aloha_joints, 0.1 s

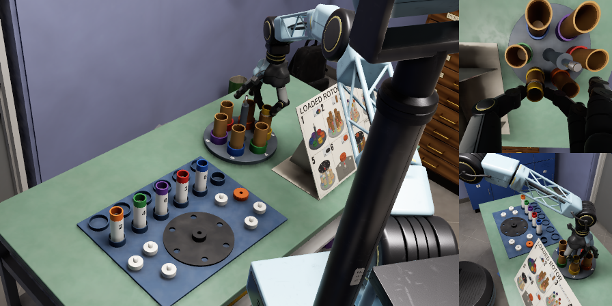R joints 10 66 12 55 -13 60 -30, 951 -76 1002, 1 -1 -100, 86 52 0, 27, tips 0 -28 175, 30 107 171, 0 23 178, -30 95 176. Torso joints 666. Camera -465 525 2007, 74 -26 -62, -25 -96 10
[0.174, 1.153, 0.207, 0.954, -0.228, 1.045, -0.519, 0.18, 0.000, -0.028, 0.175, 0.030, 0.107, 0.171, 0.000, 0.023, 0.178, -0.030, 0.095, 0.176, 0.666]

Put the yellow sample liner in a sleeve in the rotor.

[0.174, 1.150, 0.207, 0.960, -0.228, 1.042, -0.518, 0.19, 0.000, -0.029, 0.175, 0.030, 0.107, 0.171, 0.000, 0.024, 0.178, -0.030, 0.095, 0.176, 0.666]
